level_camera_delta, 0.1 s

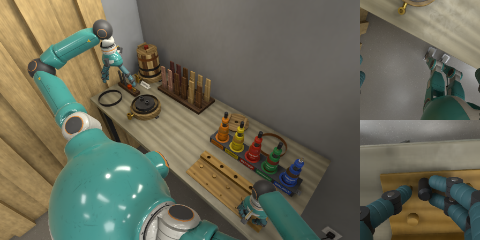R 235 873 288, 1 100 0, -71 0 70, 19, tips 0 -18 145, 12 18 146, -12 17 146. L -307 553 788, 0 100 0, 94 0 -33, 126, tips 0 75 145, 12 -74 147, -12 -74 147. Base. Camera 1726, -4 72 69, 100 5 0

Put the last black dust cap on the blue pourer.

R500500500500500500492t500504500i500496500m500495500 L500500500 B500500500
